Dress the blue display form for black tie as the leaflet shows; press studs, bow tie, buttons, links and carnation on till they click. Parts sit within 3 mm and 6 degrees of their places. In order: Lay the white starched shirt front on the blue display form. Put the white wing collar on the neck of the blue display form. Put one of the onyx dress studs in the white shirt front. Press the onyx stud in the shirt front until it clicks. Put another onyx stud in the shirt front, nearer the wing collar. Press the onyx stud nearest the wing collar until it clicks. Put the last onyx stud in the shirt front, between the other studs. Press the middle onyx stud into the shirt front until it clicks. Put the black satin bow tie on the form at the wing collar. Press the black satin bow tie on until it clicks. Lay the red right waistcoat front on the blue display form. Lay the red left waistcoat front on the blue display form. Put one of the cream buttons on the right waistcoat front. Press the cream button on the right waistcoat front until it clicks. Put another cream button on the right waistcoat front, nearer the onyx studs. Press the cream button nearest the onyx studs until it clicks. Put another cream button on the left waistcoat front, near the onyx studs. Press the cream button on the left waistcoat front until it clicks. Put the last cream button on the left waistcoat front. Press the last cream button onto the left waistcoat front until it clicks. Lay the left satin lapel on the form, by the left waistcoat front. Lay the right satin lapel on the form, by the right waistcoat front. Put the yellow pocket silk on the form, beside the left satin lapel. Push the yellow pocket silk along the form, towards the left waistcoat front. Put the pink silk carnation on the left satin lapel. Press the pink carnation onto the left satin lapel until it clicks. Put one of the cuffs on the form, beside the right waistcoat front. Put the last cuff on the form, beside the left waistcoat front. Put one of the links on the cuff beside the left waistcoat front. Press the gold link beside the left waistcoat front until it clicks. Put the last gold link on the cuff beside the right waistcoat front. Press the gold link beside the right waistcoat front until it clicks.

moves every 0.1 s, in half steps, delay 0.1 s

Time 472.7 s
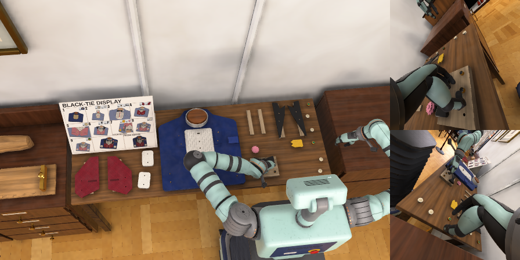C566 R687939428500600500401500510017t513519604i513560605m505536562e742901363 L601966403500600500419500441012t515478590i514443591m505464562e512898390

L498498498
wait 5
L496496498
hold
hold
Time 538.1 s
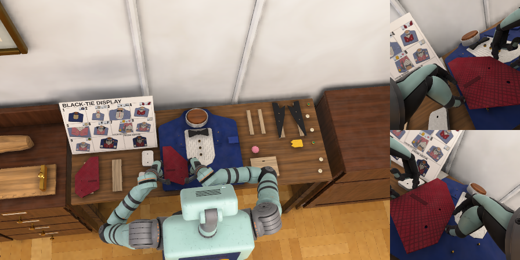C566 R507957403468595500492497600017t511519604i512561605m505537558e595937387 L477956400532595506511502401020t510483604i512438605m506464560e421952326

R520504498i501500501m500500502 L526502501
R530508500i501500500 L536506502
R536510502 L544510503500500500500
R540510503 L548512504
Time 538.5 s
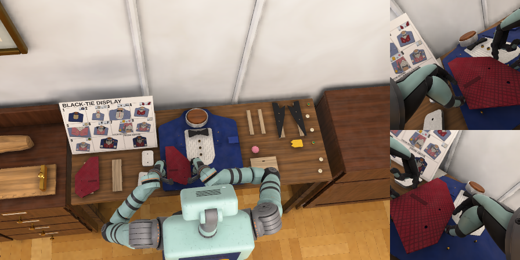C566 R512958403467595500492497600018t511518604i512561605m506537560e600936385 L481958401532595506511502401020t510483604i512438605m506464560e424954328

R542510503 L548510504
R536510502m500500501 L542510503
R530510502 L538508502
R524506499e531486494 L530506502
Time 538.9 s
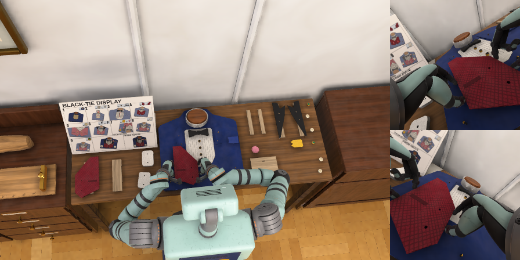C566 R521961405467595500492497600018t511518604i512561605m506537561e610935382 L490961402532595506512502401020t510483604i512438605m506464560e431957331

R518504498e523488497 L524504501
R510502499 L516500500
hold
L504498498
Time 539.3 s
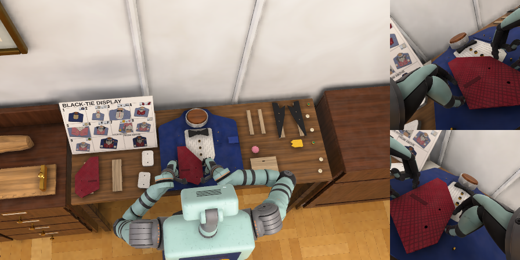C566 R525962405467595500492497600018t511518604i512561605m506536561e616933381 L495962402532595506512502401020t510483604i512438605m506464560e435958333

hold
hold
R498502498498498500500 L504504498500498500500
R498508498498496500500 L504510498
R496510498 L502510496498498498500
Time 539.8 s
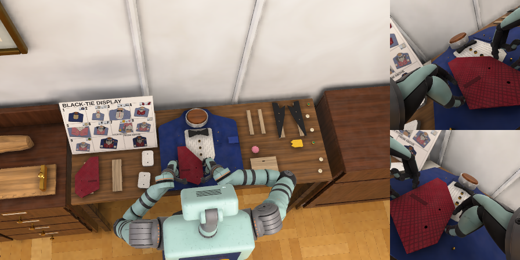C566 R525963405468595499491498600018t511518604i512561605m506537561e616933381 L495963402532595506512502401020t510483604i512438605m506464560e435958332

R496510498500498500500 L502508496
R496508498 L502508498
R496506498 L502506498
hold
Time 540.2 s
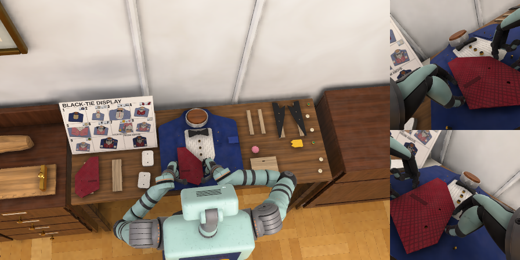C566 R525966405468595498490498599018t511518604i512561605m506537561e616933380 L495966402532595505513501401020t510483604i512438605m506464560e435958331

hold
L504498498
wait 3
R500498496 L500498498
R502498496 L498498498
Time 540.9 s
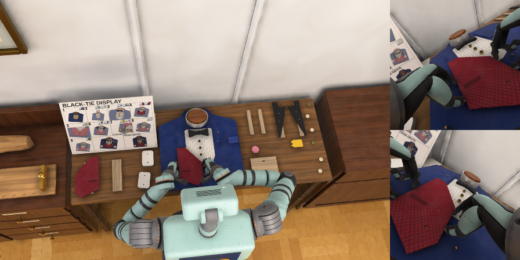C566 R525966405468595498490498599018t511518604i512561605m506537561e616934380 L495966402532595505513501401020t510483604i512438605m506464560e435958331

R502498498 L496498498t503498500i501502500m500500499
R504498498 L496496498
R506498499 L494496497
R506496499 L494498497t501502501i500498501m500500503
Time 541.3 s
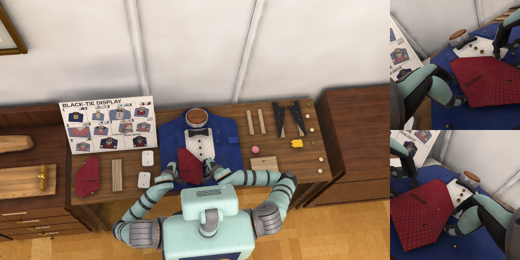C566 R526966405468595498490498599018t513518604i513561605m506537561e617933380 L494966402532594505513501401018t512482604i513440605m506464559e434958330

R506496499t500498500i500501500m500500501 L496498498
hold
Rt500499500
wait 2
R500486498 L500488498
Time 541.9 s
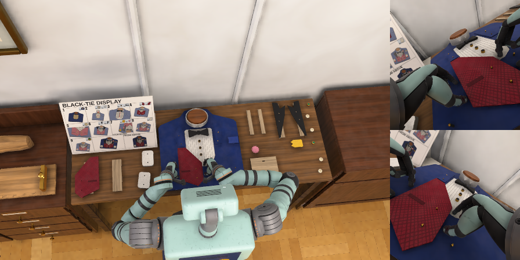C566 R527966406468595498490498599020t513516604i513562605m506537562e618933379 L493966402532594505513501401021t513484605i513437606m506464562e433958330

R498470498 L500478498
R484466496 L494470497
R462470494 L484468496
R455474493 L478472495
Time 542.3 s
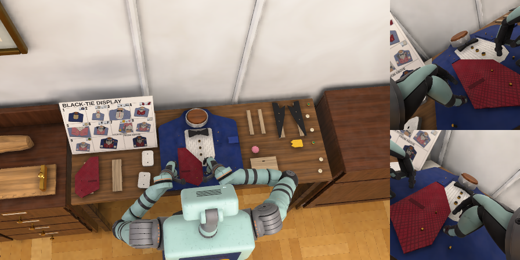C566 R526962405468595498490498599020t513516604i513562605m506537562e616932381 L493962402533594505513501401021t513484605i513437606m506464562e434958331

R457478493 L476476495
R466484494502498500500 L480480496
R476486495 L484486496
R486490496 L493490495
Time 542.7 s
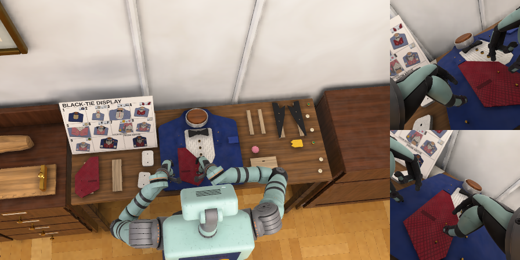C566 R517958404468595498489498599020t513516604i513562605m506537562e606934385 L489958401533594505513501401021t513484605i513437606m506464562e432957332

L498494496
hold
hold
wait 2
B500503500
